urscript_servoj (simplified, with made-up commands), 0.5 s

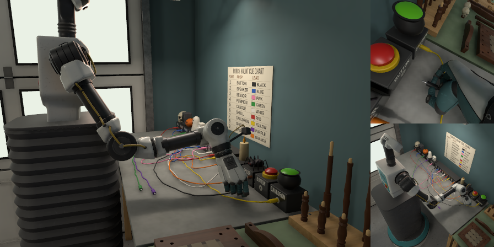R joints 25 16 76 -10 -86 91, 530 -424 15, 24 20 -95, 0 -98 -21, 1, tips 18 35 105, 19 58 107, 7 45 63, -10 43 56, -22 41 51. Torso joints 327. Base. Camera 117 -1198 419, 28 94 -19, 96 -29 -2
servoj([0.4410, 0.2818, 1.3332, -0.1674, -1.4940, 1.5916])
rq_move(253)
set_thumb([0.018, 0.035, 0.105])
set_index([0.019, 0.058, 0.107])
set_middle([0.007, 0.045, 0.063])
set_ring([-0.010, 0.043, 0.056])
set_little([-0.022, 0.041, 0.051])
set_torso([0.327])
set_base([0.000, 0.000, 0.0000])

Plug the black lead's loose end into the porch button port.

servoj([0.5278, 0.2570, 1.1900, -0.1932, -1.3941, 1.5968])
rq_move(255)
set_thumb([0.019, 0.040, 0.103])
set_index([0.019, 0.054, 0.105])
set_ring([-0.011, 0.042, 0.056])
set_little([-0.021, 0.041, 0.051])
set_base([0.000, 0.000, -0.0001])
